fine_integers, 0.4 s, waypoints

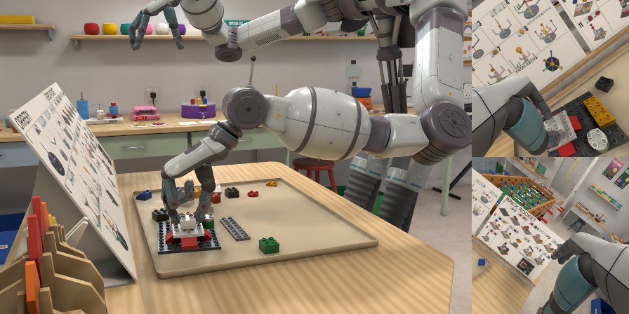R 650 -300 427, 0 0 -100, 100 0 0, 119, tips 21 -14 152, 30 130 154, 6 130 155. L 775 297 68, 0 0 -100, -97 23 0, 12, tips 22 -36 153, 23 -81 155, 9 -56 78. Camera 1064 1140 390, -42 -88 -22, -90 43 -1
65018,-30021,42732,22180,22210,-38,11900,2130,-1356,15192,2994,12959,15360,574,13028,15451,77534,29660,6813,19440,-24654,52,1237,2239,-3566,15278,2297,-8130,15456,873,-5557,7822

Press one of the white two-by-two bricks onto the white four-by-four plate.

64967,-30043,42710,22231,22213,-8,11900,2124,-1353,15192,2996,12954,15362,572,13023,15453,77534,29659,6613,19429,-24666,56,0,2539,-5887,14567,2715,-5955,14754,874,-5560,7812
